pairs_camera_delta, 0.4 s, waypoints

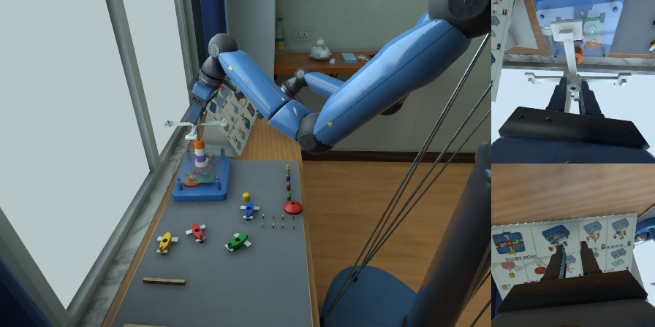R 61 -207 1271, -73 56 40, -3 56 -83, 30. L -150 -139 919, -41 68 61, -28 54 -79, 26. Base. Camera 1502, -4 -83 -55

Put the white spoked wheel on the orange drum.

R: position x=-1 y=+0 z=+0 rotation rx=+0.2 ry=+0.2 rz=-0.5 | L: position x=+0 y=+4 z=+3 rotation rx=-0.1 ry=+0.0 rz=+0.0 grip=-26 | base forward=+0 left=+0 turn_left=+0.0
